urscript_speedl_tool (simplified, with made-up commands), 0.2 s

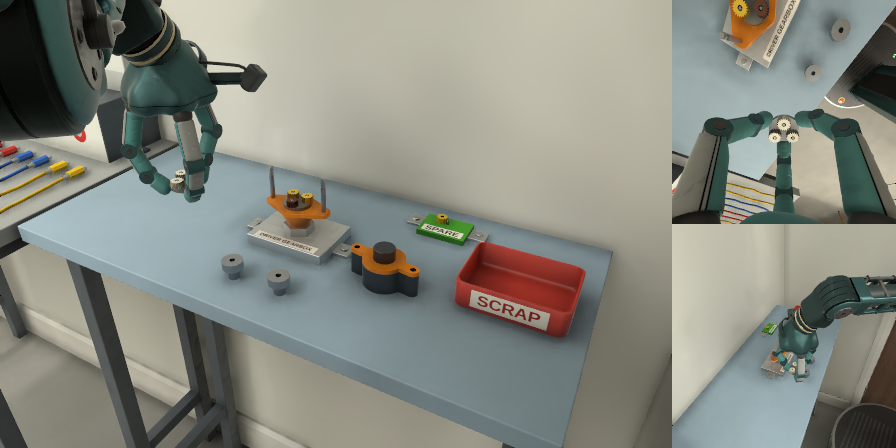R -179 290 574, 0 100 0, -49 0 -87, 31, tips 0 -24 152, 20 12 152, -20 12 152. Base. Camera 393, -1 52 85, 100 1 0

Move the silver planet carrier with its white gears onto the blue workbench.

speedl(in_tool([-0.045, 0.046, 0.176, 0.00, 0.00, 0.00]), a=5)
rq_move(227)
set_thumb([0.000, 0.000, 0.000])
set_index([0.000, 0.000, 0.000])
set_middle([0.000, 0.000, 0.000])
set_base([0.000, 0.000, 0.00])
